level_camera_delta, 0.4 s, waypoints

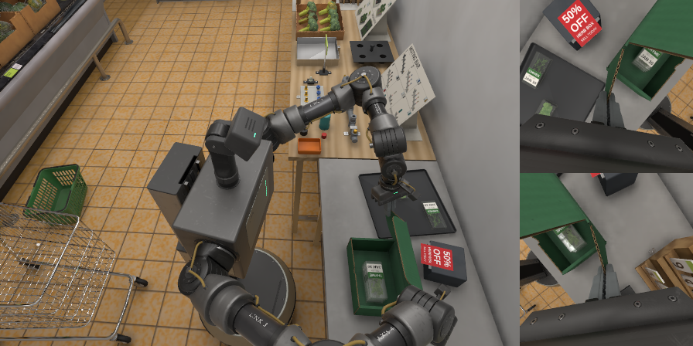R 367 918 189, 20 95 22, 87 -7 -48, 2. L 390 920 529, 16 96 -25, -93 7 -35, 2. Base. Camera 1961, -4 79 61, 100 5 0

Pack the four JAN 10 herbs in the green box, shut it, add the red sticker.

R478500522504555502498 L475500481497445503498 B500500500
